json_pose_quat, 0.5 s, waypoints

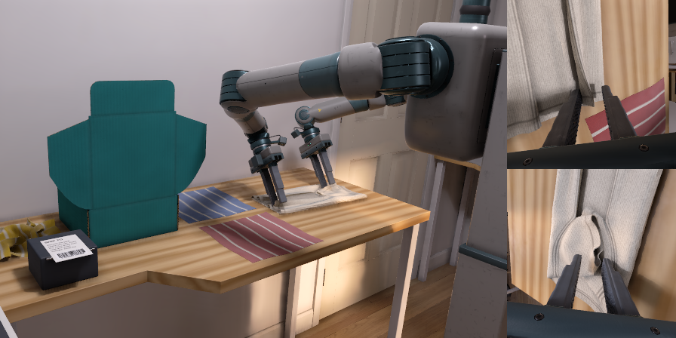R 566 -168 35, -57 5 -82, 82 -7 -57, 32. L 530 110 30, -57 5 -82, -82 7 57, 32. Base. Camera -497 1156 547, 71 -65 -27, -66 -75 6
{"right": {"position": [0.566, -0.168, 0.035], "rotation": [0.223, -0.704, -0.643, 0.203], "gripper": 0.032}, "left": {"position": [0.530, 0.110, 0.030], "rotation": [0.204, 0.644, -0.703, -0.222], "gripper": 0.032}, "base": [0.000, 0.000, 0.000]}

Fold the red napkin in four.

{"right": {"position": [0.607, -0.172, 0.048], "rotation": [0.215, -0.708, -0.643, 0.198]}, "left": {"position": [0.568, 0.106, 0.046], "rotation": [0.197, 0.643, -0.709, -0.213]}}
